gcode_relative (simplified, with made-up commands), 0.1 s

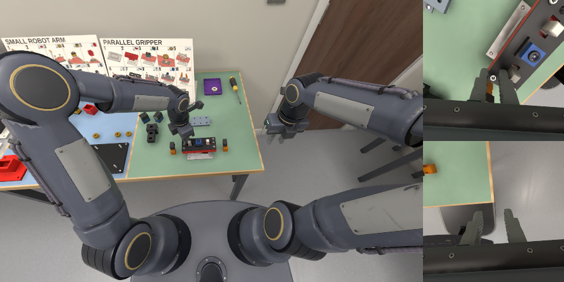R 337 -248 172, 0 0 -100, 0 -100 0, 32. L 427 78 77, 0 0 -100, -87 -49 0, 16. Base. Head -4 58. Camera 41 -5 670, 53 -4 -85, -7 -100 0

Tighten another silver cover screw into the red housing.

T2 G91 G1 X0.4 Y0.4 Z0.1 A0.0 B0.1 C11.8 S16.1
